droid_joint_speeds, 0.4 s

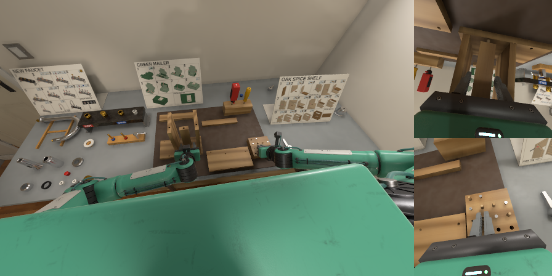R joints 30 73 -83 122 -7 -49 -86, 441 -366 68, 66 -1 -75, -2 -100 -1, 6. L joints 31 26 -83 119 -21 -90 83, 473 36 132, 82 -1 -57, 1 100 0, 54. Torso joints 845. Base. Head -9 58. Camera 121 -12 761, 52 -8 -85, -15 -99 0

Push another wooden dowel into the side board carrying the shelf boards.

[0.00, 0.00, 0.00, 0.00, -0.01, 0.00, 0.00, 1.00, 0.01, 0.00, 0.02, 0.06, 0.02, -0.05, -0.04, 0.50, 0.001, 0.000, 0.000, 0.000, 0.00, 0.00]
